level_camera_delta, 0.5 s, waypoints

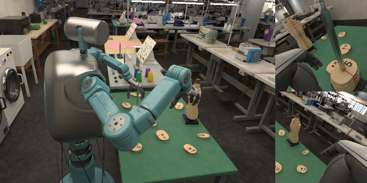R 221 443 757, -13 95 28, 91 0 42, 96, tips 15 -11 123, 21 103 125, 4 104 125. L 11 687 1240, -4 95 -30, -99 0 12, 81, tips 15 1 125, 21 -95 126, 4 -95 125. Base. Camera 866, 2 46 89, 100 -4 0

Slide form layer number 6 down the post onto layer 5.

Rt500499500i500501500m500500500 L474451547499570501501t500501500i500499500 B500500500
